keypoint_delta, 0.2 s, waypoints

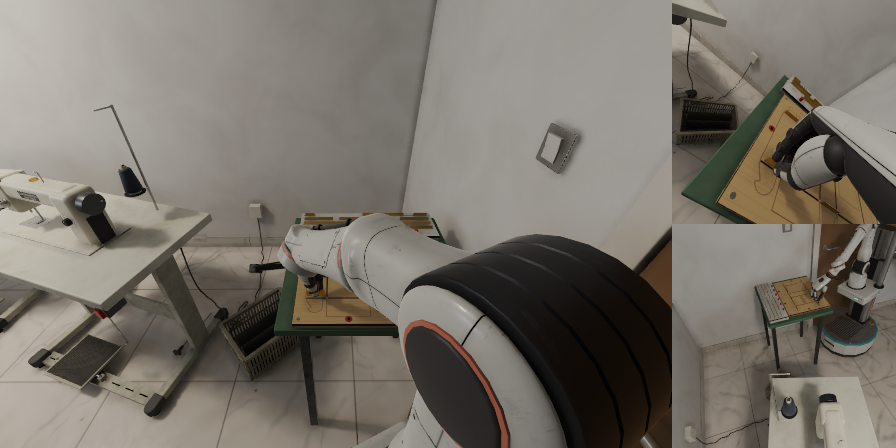R -58 611 535, 8 100 0, 0 0 100, 0, tips 21 57 176, 33 75 178, 9 75 177, -14 60 80, -31 59 72. Base. Head -23 36. Camera 1473, 0 59 81, 100 0 0

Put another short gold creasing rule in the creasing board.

R502504500497501501497501501t502518494i498494498m499493496r500500500l501500500
